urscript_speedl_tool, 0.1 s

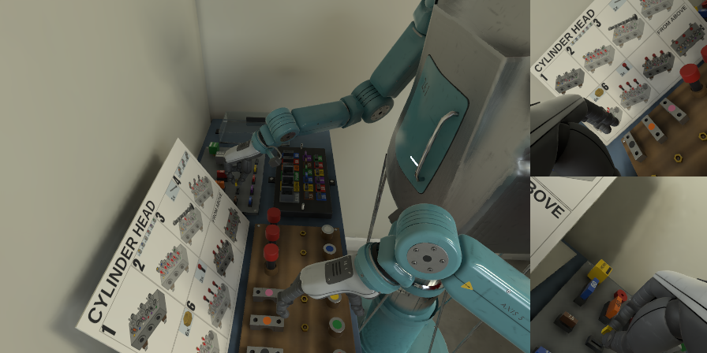R -82 604 702, -9 100 1, -98 -9 18, 0, tips 15 40 124, 16 55 125, 6 45 63. L 90 500 266, 3 100 0, 100 -3 -8, 96, tips 15 12 123, 21 -106 124, 4 -106 125. Base. Camera 647, 0 64 77, 100 0 0

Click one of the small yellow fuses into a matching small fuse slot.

speedl(in_tool([-0.021, -0.095, -0.106, 0.00, 0.00, 0.00]), a=5) # right
rq_move(255) # right
set_thumb([0.000, 0.000, 0.000]) # right
set_index([0.000, 0.000, 0.000]) # right
set_middle([0.000, 0.000, 0.000]) # right
speedl(in_tool([0.000, 0.000, 0.000, 0.00, 0.00, 0.00]), a=5) # left
rq_move(0) # left
set_thumb([0.000, 0.000, 0.000]) # left
set_index([0.000, 0.000, 0.000]) # left
set_middle([0.000, 0.000, 0.000]) # left
set_base([0.000, 0.000, 0.00])
